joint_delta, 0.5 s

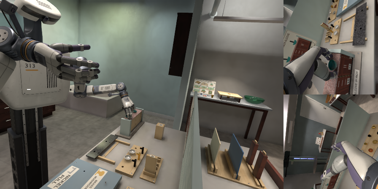R joints 53 18 -27 137 27 -89 146, 499 -18 566, 44 89 12, 83 -35 -43, 96, tips 15 -12 123, 21 106 124, 4 106 125, -13 107 122, -28 104 102. L joints -49 22 65 120 82 -74 -70, 205 536 145, 14 23 -96, -87 50 0, 53, tips 15 -14 124, 24 -84 125, 6 -79 125, -10 -40 66, -21 -39 59. Torso joints 802. Base. Camera 878 -285 579, -55 80 -24, 80 59 11

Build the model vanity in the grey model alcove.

R500500499500499500500500 L509520595556538409569498t500501500i499504500m500500500r500500500l500500500 B500500500
